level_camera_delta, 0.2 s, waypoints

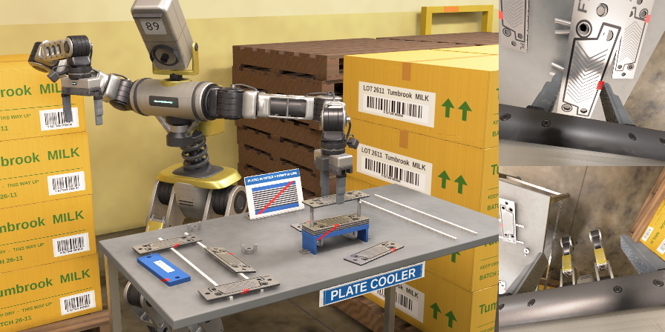R -487 330 1852, 0 100 0, -86 0 51, 110. L 214 516 1657, 0 100 0, 49 0 -87, 57. Base. Camera 658, 0 25 97, 100 2 0

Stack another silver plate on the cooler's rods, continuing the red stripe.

L500506500500500500482 B500500500
